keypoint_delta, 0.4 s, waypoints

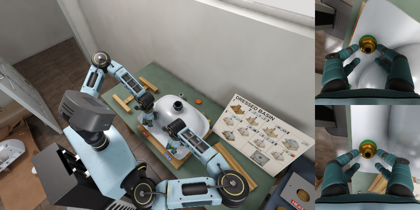R 41 864 332, 0 100 0, 65 0 76, 37, tips 19 -27 131, 19 27 131, -19 26 131, -19 -27 130. L -105 866 500, 0 100 0, 37 0 93, 37, tips 19 26 131, 19 -27 131, -19 -26 131, -19 26 131. Base. Camera 1013, -6 81 58, 100 7 0

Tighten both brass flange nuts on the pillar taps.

R505500511535501492464500511t500500500i500500500m500500500r500501500 L501500513460501505539500493t500500500i500500500m500500500r500500499 B499499500
